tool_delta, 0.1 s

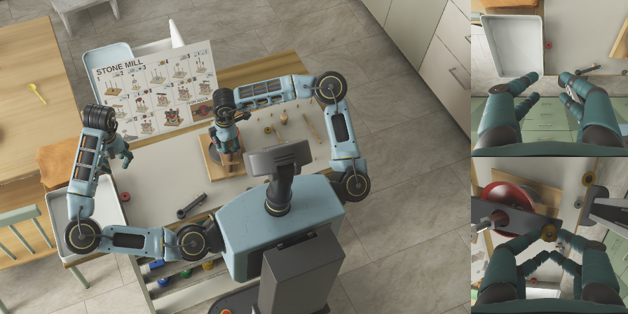R -26 1455 1003, 0 100 0, 50 0 -87, 21, tips 19 -19 131, 19 19 131, -19 7 127, -19 -7 127. L -347 1349 868, 1 100 0, 93 -1 37, 31, tips 19 23 131, 19 -24 131, -19 -24 131, -19 24 131. Base. Camera 1649, 0 83 55, 100 -1 0

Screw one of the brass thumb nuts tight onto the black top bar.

R503489499500500573485t500505498i500491497m500503501r500497501 L500500500500500500501t500500500i500500500m500500500r500500500 B500500500
